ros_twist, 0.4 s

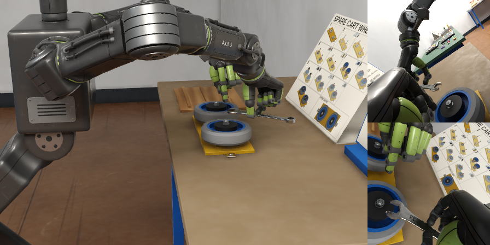R 493 -130 83, 4 7 -100, 61 79 8, 2, tips 18 34 106, 18 57 108, 7 45 64, -10 43 57, -22 41 52. L 434 -14 102, 8 -49 -87, -15 85 -50, 0, tips 21 -44 80, 17 -48 125, 6 -44 75, -10 -41 66, -22 -39 60. Base. Camera 209 -1454 508, 8 95 -31, 100 -9 -2

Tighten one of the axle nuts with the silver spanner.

right_twist: {linear: {x: 0.003, y: -0.002, z: -0.033}, angular: {x: 0.01, y: 0.01, z: -0.55}}
right_gripper: {position: 0.000}
right_thumb: {thumb_x: 0.000, thumb_y: 0.000, thumb_z: 0.000}
right_index: {index_x: 0.000, index_y: 0.000, index_z: 0.000}
right_middle: {middle_x: 0.000, middle_y: 0.000, middle_z: 0.000}
right_ring: {ring_x: 0.000, ring_y: 0.000, ring_z: 0.000}
right_little: {little_x: 0.000, little_y: 0.000, little_z: 0.000}
left_twist: {linear: {x: 0.000, y: 0.000, z: 0.000}, angular: {x: 0.00, y: 0.00, z: 0.00}}
left_gripper: {position: 0.000}
left_thumb: {thumb_x: 0.000, thumb_y: 0.000, thumb_z: 0.000}
left_index: {index_x: 0.000, index_y: 0.000, index_z: 0.000}
left_middle: {middle_x: 0.000, middle_y: 0.000, middle_z: 0.000}
left_ring: {ring_x: 0.000, ring_y: 0.000, ring_z: 0.000}
left_little: {little_x: 0.000, little_y: 0.000, little_z: 0.000}
cmd_vel: {linear: {x: 0.000, y: 0.000}, angular: {z: 0.000}}
